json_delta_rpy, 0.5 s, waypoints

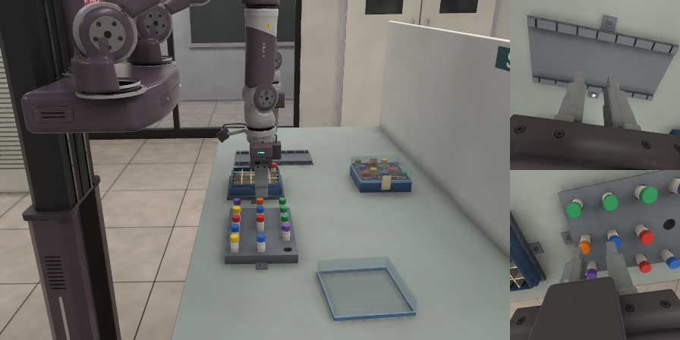R 349 -70 87, 1 0 -100, -1 -100 0, 29. L 387 395 106, -1 -1 -100, 100 -1 -1, 26. Base. Camera 330 -1056 510, 0 94 -35, 100 -1 -1

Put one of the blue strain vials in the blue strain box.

{"right": {"position": {"x": -5.2, "y": -27.3, "z": -33.1}, "rotation": {"roll": -0.1, "pitch": 0.2, "yaw": 0.0}}, "left": {"position": {"x": 0.3, "y": 0.4, "z": -0.4}}}
